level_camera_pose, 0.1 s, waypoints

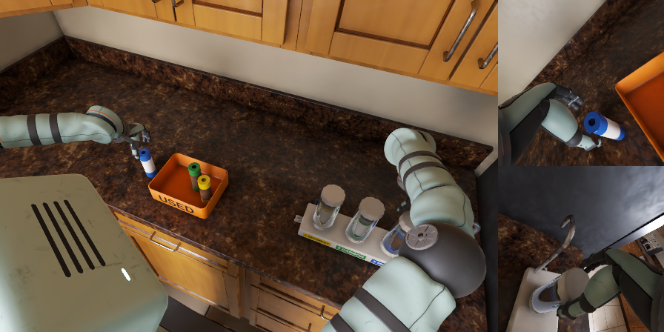R 393 606 336, 0 100 0, 56 0 -83, 69, tips 13 -2 104, 17 80 105, 3 80 105. L -321 649 614, 0 100 0, -18 0 -98, 57, tips 12 -4 104, 17 -74 105, 3 -74 105. Base. Camera 777, 1 77 64, 100 -1 0
R598652334500600500556500417069t500500500i500500500m500500500 L420662404500600500482500402057t500500500i500500500m500500500 B500500500

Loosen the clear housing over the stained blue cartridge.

R598652334500600500556500417063t500506500i500495500m500494500 L420664404501600500482500402056t500499500i500501500m500501500
